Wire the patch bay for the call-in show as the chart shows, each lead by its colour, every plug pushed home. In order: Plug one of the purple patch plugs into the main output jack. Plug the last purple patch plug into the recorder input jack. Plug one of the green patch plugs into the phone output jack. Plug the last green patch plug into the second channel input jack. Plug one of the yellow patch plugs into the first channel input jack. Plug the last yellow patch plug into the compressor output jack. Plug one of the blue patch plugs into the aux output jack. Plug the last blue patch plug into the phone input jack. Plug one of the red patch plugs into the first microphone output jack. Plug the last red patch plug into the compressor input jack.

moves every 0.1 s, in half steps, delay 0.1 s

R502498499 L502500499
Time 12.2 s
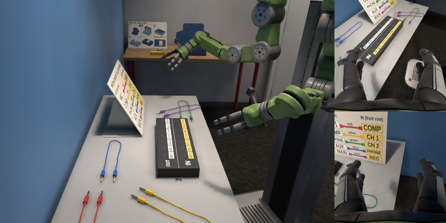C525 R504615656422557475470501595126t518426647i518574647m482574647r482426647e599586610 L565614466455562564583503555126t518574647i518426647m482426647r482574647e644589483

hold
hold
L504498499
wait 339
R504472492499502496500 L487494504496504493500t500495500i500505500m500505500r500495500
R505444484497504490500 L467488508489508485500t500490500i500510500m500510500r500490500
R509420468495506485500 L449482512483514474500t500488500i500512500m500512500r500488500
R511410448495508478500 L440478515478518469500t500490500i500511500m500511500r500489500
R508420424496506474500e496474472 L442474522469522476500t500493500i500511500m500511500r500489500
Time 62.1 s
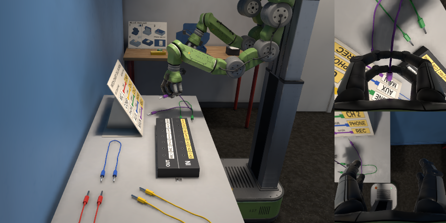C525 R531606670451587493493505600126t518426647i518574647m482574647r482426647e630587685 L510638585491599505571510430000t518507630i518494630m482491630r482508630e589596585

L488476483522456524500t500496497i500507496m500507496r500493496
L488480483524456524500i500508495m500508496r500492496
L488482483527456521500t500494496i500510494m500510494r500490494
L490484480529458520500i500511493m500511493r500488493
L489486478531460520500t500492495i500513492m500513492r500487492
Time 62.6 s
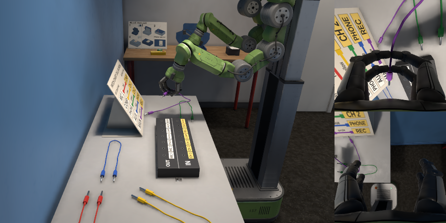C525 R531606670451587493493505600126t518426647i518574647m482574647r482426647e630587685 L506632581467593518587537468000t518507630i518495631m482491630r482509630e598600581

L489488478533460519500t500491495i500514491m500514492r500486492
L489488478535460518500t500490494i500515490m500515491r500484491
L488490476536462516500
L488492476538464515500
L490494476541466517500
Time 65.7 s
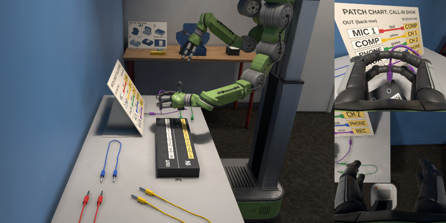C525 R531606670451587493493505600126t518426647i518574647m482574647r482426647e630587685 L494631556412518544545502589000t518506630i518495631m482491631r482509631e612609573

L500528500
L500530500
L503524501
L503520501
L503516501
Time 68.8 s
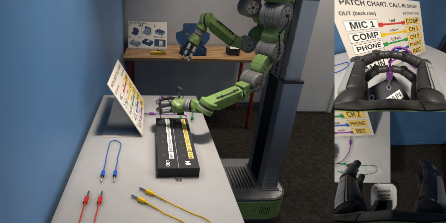C525 R531606670451587493493505600126t518426647i518574647m482574647r482426647e630587685 L494638556412518545546502589000t518506630i518495631m482490631r482509631e611609572

L506516498
Lt500495497i500509495m500510495r500490495
Lt500494497i500510494m500511494r500489494
Lt500493496i500512493m500513493r500487493
L504514501t500492495i500513491m500514491r500486491
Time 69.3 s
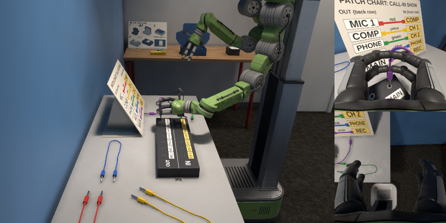C525 R532606671451587493493505600126t518426647i518574647m482574647r482426647e630587685 L495639556412517544545503589000t518506630i518495631m482490631r482509631e610609571

L504512501t500491494i500515490m500516490r500484490
L503498503
L500484506
L499470504
L501462502t500494496i500511493m500512494r500489494
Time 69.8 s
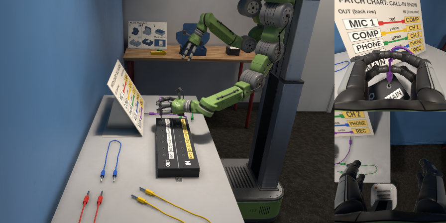C525 R531606670451587493493505600126t518426647i518574647m482574647r482426647e630587685 L494638556412518544545502589000t518506630i518495631m482491630r482508630e611609572

L503470503t500496498i500507496m500508497r500493497
L503476503m500508496r500492496
L503486501
hold
hold
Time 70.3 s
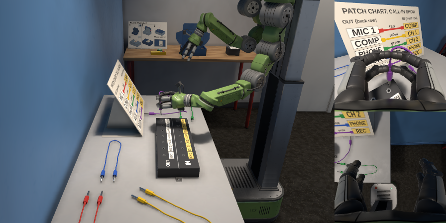C525 R532606670451587493493505600126t518426647i518574647m482574647r482426647e630587685 L494631556412518544545502589000t518506630i518495631m482490631r482509631e612609573

hold
hold
hold
L506512498
L510526497
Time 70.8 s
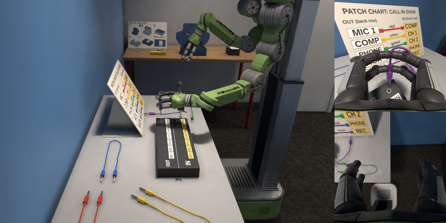C525 R531606670451587493493505600126t518426647i518574647m482574647r482426647e630587685 L494631556412518544545502589000t518506630i518495631m482490631r482509631e612609573

L510528497
L506524498
L502520499
L503518501
L504514499
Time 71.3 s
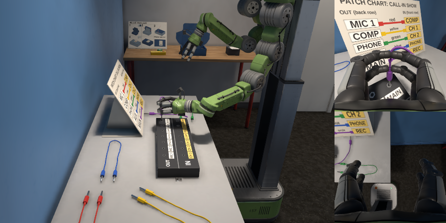C525 R531606670451587493493505600126t518426647i518574647m482574647r482426647e630587685 L495639555412518545546502589000t518506630i518495631m482490631r482509631e611609572

L506512498
L506510498
hold
hold
L501500502i500508495m500509495r500491495
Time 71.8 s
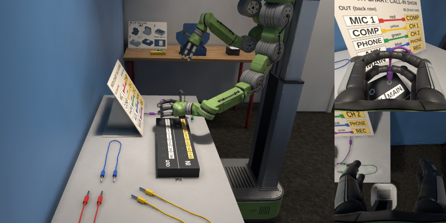C525 R532606670451587493493505600126t518426647i518574647m482574647r482426647e630587685 L496641555412518544545502589000t518506630i518495631m482490631r482509631e611610572

L501500502499500498500t500494496i500510493m500512493r500489493
L501506502495500489500t500493495i500512492m500513492r500487492
L502514499489500478500t500492495i500513491m500514491r500486491
L504522499488500474500t500491494i500514490m500516490r500485490
L502526499488500474500i500515489r500484490
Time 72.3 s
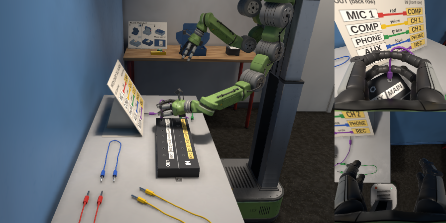C525 R531606670451587493493505600126t518426647i518574647m482574647r482426647e630587685 L496642555414526543546502589000t518506630i518495631m482491630r482508631e611609572

L500524500489500478500
L503528503492500481500
L505532503496500487500i500515490
L502524499
hold
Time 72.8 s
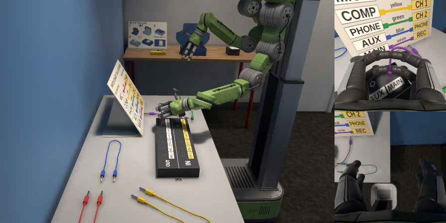C525 R532606671451587493493505600126t518426647i518574647m482574647r482426647e630587685 L496647555419543541546502589000t518506630i518495630m482491630r482508630e609608572

L504514501
L504510501
L504504501
hold
hold
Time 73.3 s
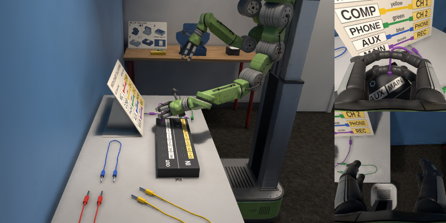C525 R531606671451587493493505600126t518426647i518574647m482574647r482426647e630587685 L496647555420544540546502589000t518506630i518495630m482491630r482508630e609608572

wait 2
Lt500495496i500509493m500511493r500490493
Lt500503499i500498498m500501498r500499498
Lt500509501i500490500m500494500r500506500
Lt500510502i500489501m500493500r500507500
Lt500509502i500489501m500493501r500508501
Lt500506502i500495501m500496501r500507502
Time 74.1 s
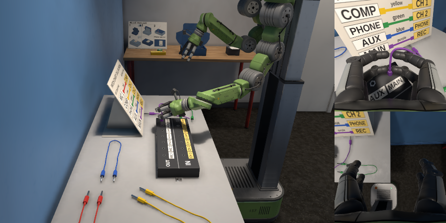C525 R531606670451587493493505600126t518426647i518574647m482574647r482426647e630587685 L496647554420544540546502589009t518513630i518488630m482487630r482511629e609608572

Lt500504501i500499500m500499500r500507502
L503494501t500500501r500501501
L511486496t500499500m500501500r500499500
L524480490t500498499i500501500r500498500
L531472486t500498499
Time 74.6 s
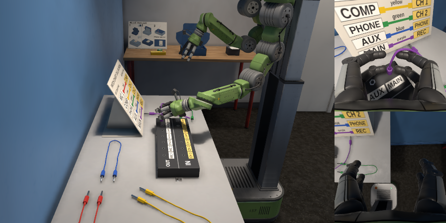C525 R531606670451587493493505600126t518426647i518574647m482574647r482426647e630587685 L497647554420544541546501589018t518518631i518484630m482484630r482517631e610608572

L531470486r500499500
L520476490
Lt501499499
hold
hold
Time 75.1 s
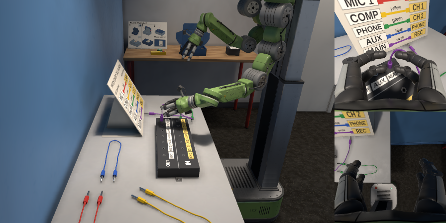C525 R532606670451587493493505600126t518426647i518574647m482574647r482426647e630587685 L503642551420544540546501589015t518516631i518484630m482485630r482516631e614608573

Lt499500500
hold
L503498501
hold
L500484506
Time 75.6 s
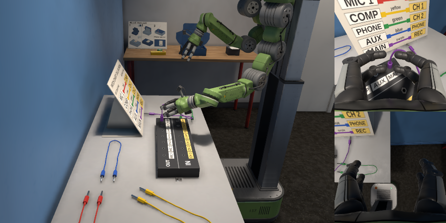C525 R531606670451587493493505600126t518426647i518574647m482574647r482426647e630587685 L502642551420544541546501589015t518515630i518485630m482485630r482516631e614608573

L498462513
L494442523490506501500
L494432533475514501500
L491434538461520502500
L492446540453526502500e485494505
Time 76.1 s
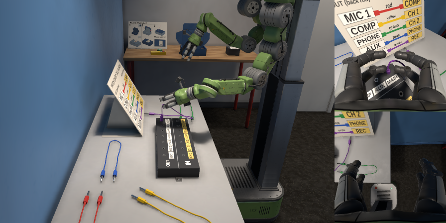C525 R531606670451587493493504600126t518426647i518574647m482574647r482426647e630587685 L501632556421547540549509586015t518515630i518485630m482485630r482516631e614606574

L492458540451530503500e480494502
L494466540452532500500e478492503
L492470540452534500500e475486501
L494476540452534500500e474486504
L492482542453536498500e470486503
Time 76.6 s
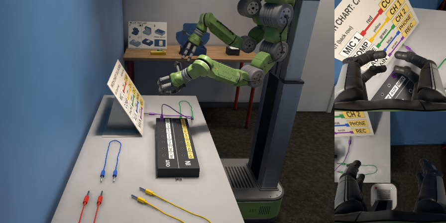C525 R531606670451587493493505600126t518426647i518574647m482574647r482426647e630587685 L499622566431563535569543559015t518515630i518485630m482485630r482516631e609604576

L494488542455538497500e468488504
L494494542457540497500e466488506
L494498540459542496500e467488508
L494504540461544495500e465486509
L495510537461544495500e466488511
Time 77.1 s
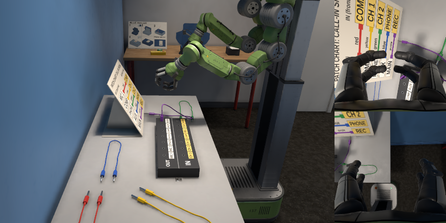C525 R531606670451587493493505600126t518426647i518574647m482574647r482426647e630587685 L497619576443577529582556510015t518515630i518485630m482485630r482516631e601601578

Re498500501 L494514535463544495500e466490513
L496518533464546492500
L496522528466548492500
L498528526468548491500
L500532521470550491500
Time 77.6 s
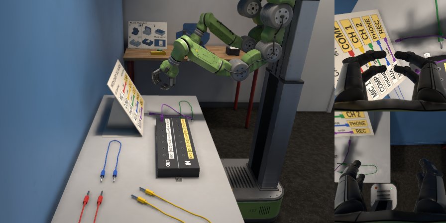C525 R531606670451587493493505600126t518426647i518574647m482574647r482426647e630587685 L496624585459589521578546457015t518515630i518485630m482485630r482516631e592598581

L501534516472550490500
L500534513474550489500
L499536511476552489500
L501538510477552488500
L502542506479552486500
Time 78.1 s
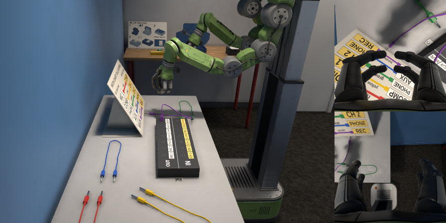C525 R531606670451587493493505600126t518426647i518574647m482574647r482426647e630587685 L495634589476596512551523417015t518515630i518485630m482485630r482516631e585596584

L500544506481554485500
L499546504483554484500
L501548502485550486500
L500548500490546487500
L500544500492536488500
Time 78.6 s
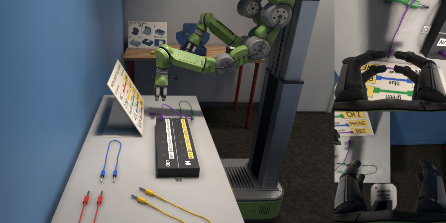C525 R531606670451587493493505600126t518426647i518574647m482574647r482426647e630587685 L495647590494600503507503400015t518515630i518485630m482485630r482516631e576593587

L499538503496520493500
L501528504497508499500
L503512501
hold
hold
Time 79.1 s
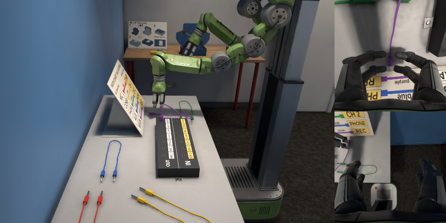C525 R531606670451587493493505600126t518426647i518574647m482574647r482426647e630587685 L495656590500600500489500401015t518515630i518485630m482485630r482516631e572591588

hold
L500520500
L498540501
L498552501
L498554501501500502500
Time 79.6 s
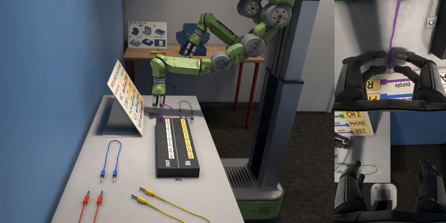C525 R531606670451587493493505600126t518426647i518574647m482574647r482426647e630587685 L495659590500600500490500401015t518515630i518485630m482485630r482516631e572591588

L500546500
L502530499
L502516499
L502510499
hold
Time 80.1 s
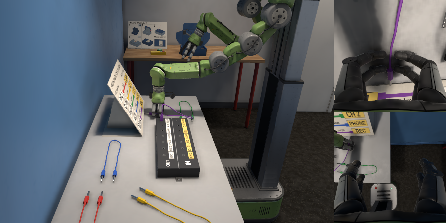C525 R531606670451587493493505600126t518426647i518574647m482574647r482426647e630587685 L494670591500600500490500401015t518515630i518485630m482485630r482516631e570591588

hold
hold
Lt501496500i500505500m500505500r500495500
hold
Lt500496500
Lt500497500i500504500
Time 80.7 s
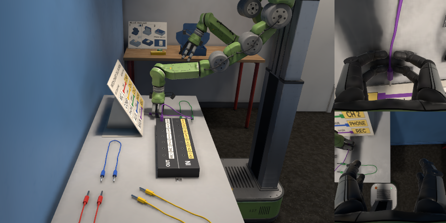C525 R531606671451587493493505600126t518426647i518574647m482574647r482426647e630587685 L494671590499600500489500401009t519512630i518488630m482488630r482513630e570591588

Lt500497500i500504500m500499500r500501500
Lt500497500i500504500
Lt500497500i500504500
Lt500496500i500505500
Li500505500
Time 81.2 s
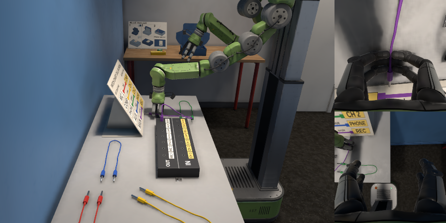C525 R531606671451587493493505600126t518426647i518574647m482574647r482426647e630587685 L494671590499600500489500401001t519509630i518492630m482488630r482512630e570591588

Lt500496500i500505500
Lt500497498i500506497m500505498r500495498
Lt500493495i500512492m500511494r500489494
Lt500490492i500517488m500516491r500484491
Li500516489
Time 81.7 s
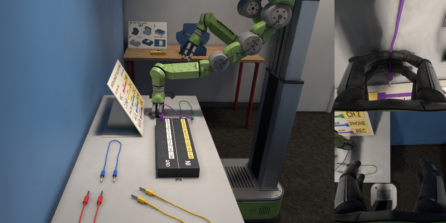C525 R531606671451587493493505600126t518426647i518574647m482574647r482426647e630587685 L494670590499600500489500401000t519508631i518493631m482490629r482510629e570591588

L504498501r500488493
L504490501
L502478499t500492495i500513492m500511494r500490495
L502464499t500495497i500509495m500506497r500494498
L502456499i500508496m500505498r500496498
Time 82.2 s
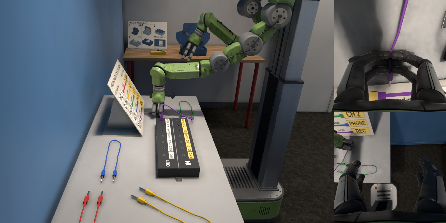C525 R531606670451587493493505600126t518426647i518574647m482574647r482426647e630587685 L494669590499600500489500401000t519507630i518493630m482491629r482509629e571591588

L503452501i500509495m500506497r500495497
L502460499t500494496i500510494m500508496r500493496
L502480499t500493496i500512493m500509495r500491495
Li500510494m500508496r500493496
Lt500495497i500508495m500505497r500495497
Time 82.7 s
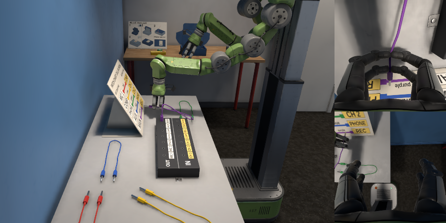C525 R531606670451587493493505600126t518426647i518574647m482574647r482426647e630587685 L494659590499600500490500401000t519508630i518493631m482491630r482509629e572591588

Li500508496r500495498
hold
hold
L504498499
hold
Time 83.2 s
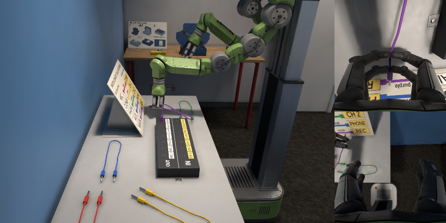C525 R531606670451587493493505600126t518426647i518574647m482574647r482426647e630587685 L494659590499600500490500401000t519508631i518493631m482491630r482509630e572591588

hold
hold
L505474494
L507444487
L511416480i500509495m500506497r500494497
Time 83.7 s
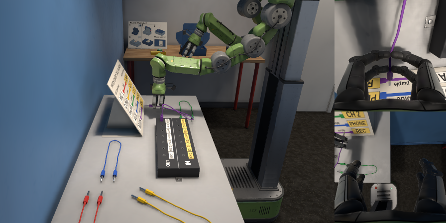C525 R531606670451587493493505600126t518426647i518574647m482574647r482426647e630587685 L495656590499600500489500401000t519508631i518493631m482491630r482509630e572591588

L515400474t500493496i500511494m500508496r500492496
Re497498499 L518394463t500492495i500512493m500510495r500491495e499482484
L522398456502498499500t500491495i500513492m500511494r500490494e500480479
L523416453504484505500t500490494i500515491m500512493r500488493
L524436457505470511500t500489493i500516489m500514492r500487492
